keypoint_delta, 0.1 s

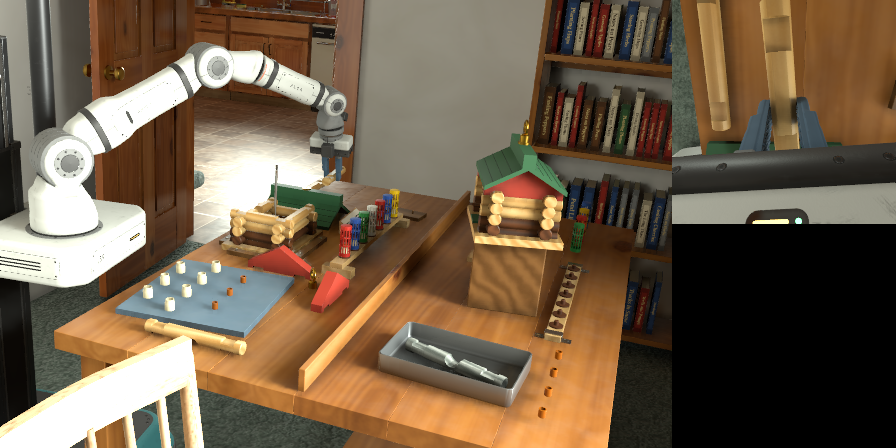R 25 571 2143, 8 97 24, 96 -1 -29, 24. Base. Camera 654, 2 32 95, 100 -6 0

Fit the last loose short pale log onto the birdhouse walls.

R495477472513501485469501504 B500500500
